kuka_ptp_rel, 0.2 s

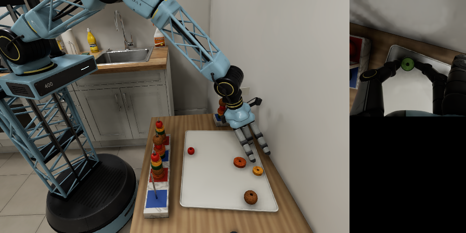R joints -5 65 1 72 18 28 48, 951 126 28, 28 18 -94, 54 -84 -1, 34, tips 0 -30 176, 30 119 162, 0 27 178, -30 124 157. Torso joints 580. Camera 922 -511 546, -33 76 -56, 93 35 -7

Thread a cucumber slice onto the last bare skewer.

PTP_REL {A1 0.00, A2 0.04, A3 0.01, A4 0.00, A5 0.01, A6 -0.05, A7 -0.02}
GRIP(18.3)
SET_thumb({thumb_x 0.0, thumb_y 3.8, thumb_z -0.8})
SET_index({index_x 0.0, index_y -5.5, index_z 4.6})
SET_middle({middle_x 0.0, middle_y -9.8, middle_z -1.9})
SET_ring({ring_x 0.0, ring_y -7.0, ring_z 6.0})
